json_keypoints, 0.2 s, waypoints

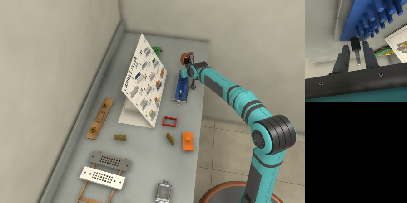R 288 -774 41, 20 -67 -71, 96 28 0, 28. Base. Camera 550 378 1185, -4 -64 -77, -100 6 1
{"arm": {"points": [264.6, -692.7, 126.7, 265.3, -780.3, 41.2, 311.2, -767.0, 41.3]}, "base": [0.0, 0.0, 0.000]}

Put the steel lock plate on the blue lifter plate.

{"arm": {"points": [265.0, -692.7, 133.1, 265.7, -780.2, 47.6, 311.5, -767.0, 47.7]}, "base": [0.0, 0.2, 0.000]}
